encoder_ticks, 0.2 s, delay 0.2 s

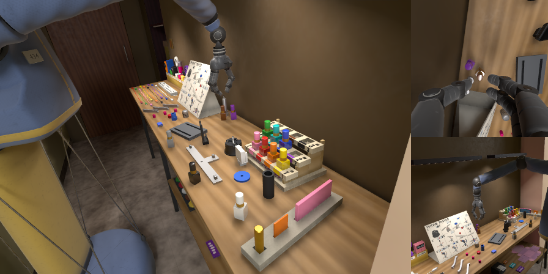R joints 104 -8 -117 69 -66 23 -35, 826 237 987, -1 2 -100, -92 -40 0, 31, tips 0 -27 177, 15 27 178, -15 26 178. Torso joints 763. Base. Camera 639 -932 1323, 5 89 -45, 98 -12 -13
3227,1961,711,2838,1302,2312,1653,31,0,-27,177,15,27,178,-15,26,178,763,0,0,2048

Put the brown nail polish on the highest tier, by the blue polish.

3192,1922,680,2805,1321,2287,1667,31,0,-27,177,15,27,178,-15,27,178,763,0,0,2048
